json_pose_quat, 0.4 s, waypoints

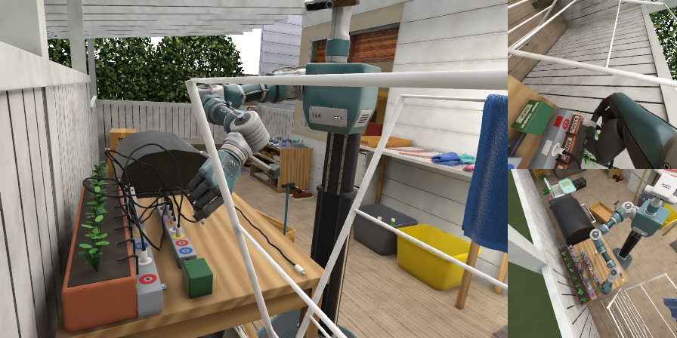R 679 36 173, 48 -46 -75, 68 74 -2, 2, tips 19 34 106, 18 58 108, 7 45 63, -10 43 56, -22 42 51. Base. Camera 1053 484 421, -76 -61 -25, -64 77 6
{"arm": {"position": [0.679, 0.036, 0.173], "rotation": [0.326, 0.337, 0.873, -0.136], "gripper": 0.002, "thumb": [0.019, 0.034, 0.106], "index": [0.018, 0.058, 0.108], "middle": [0.007, 0.045, 0.063], "ring": [-0.010, 0.043, 0.056], "little": [-0.022, 0.042, 0.051]}, "base": [0.000, 0.000, 0.000]}

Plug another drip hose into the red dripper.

{"arm": {"position": [0.737, 0.011, 0.165], "rotation": [0.450, 0.321, 0.813, -0.181], "gripper": 0.000, "thumb": [0.019, 0.040, 0.104], "index": [0.019, 0.051, 0.105], "ring": [-0.010, 0.044, 0.056], "little": [-0.021, 0.042, 0.051]}}
